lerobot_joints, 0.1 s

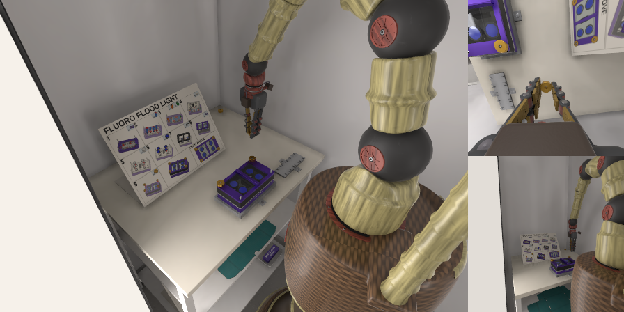R joints 40 18 39 90 -1 32 -105, 447 -355 119, 0 -1 -100, 91 -42 1, 23. Torso joints 348. Base. Camera 166 514 775, 29 -70 -66, -93 -38 0
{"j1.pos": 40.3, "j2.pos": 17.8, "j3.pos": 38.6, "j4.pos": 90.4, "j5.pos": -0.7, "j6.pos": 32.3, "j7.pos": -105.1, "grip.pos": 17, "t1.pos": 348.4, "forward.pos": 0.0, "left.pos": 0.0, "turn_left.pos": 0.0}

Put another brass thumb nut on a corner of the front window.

{"j1.pos": 39.3, "j2.pos": 10.3, "j3.pos": 40.9, "j4.pos": 98.9, "j5.pos": 0.1, "j6.pos": 30.0, "j7.pos": -122.7, "grip.pos": 10, "t1.pos": 348.4, "forward.pos": 0.0, "left.pos": 0.0, "turn_left.pos": 0.0}
